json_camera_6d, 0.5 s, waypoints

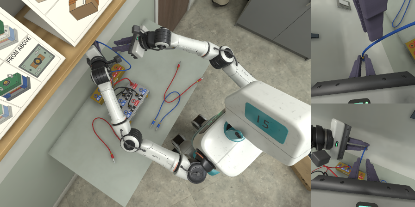R -186 -271 788, -82 -7 57, 23 -95 21, 22. L -298 -301 813, -32 -74 59, 30 52 80, 13. Base. Camera 1085, 0 -22 -97
{"right": {"position": [-0.186, -0.271, 0.788], "rotation": [-0.521, -0.308, -0.796, 0.233, -0.948, 0.215], "gripper": 0.022}, "left": {"position": [-0.298, -0.301, 0.813], "rotation": [0.900, -0.431, -0.060, 0.301, 0.516, 0.802], "gripper": 0.013}, "base": [0.000, 0.000, 0.000]}

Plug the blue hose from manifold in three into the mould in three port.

{"right": {"position": [-0.119, -0.264, 0.752], "rotation": [-0.557, -0.316, -0.768, 0.236, -0.947, 0.218], "gripper": 0.022}, "left": {"position": [-0.297, -0.301, 0.813], "rotation": [0.900, -0.431, -0.061, 0.301, 0.516, 0.802], "gripper": 0.000}, "base": [0.000, 0.000, 0.000]}
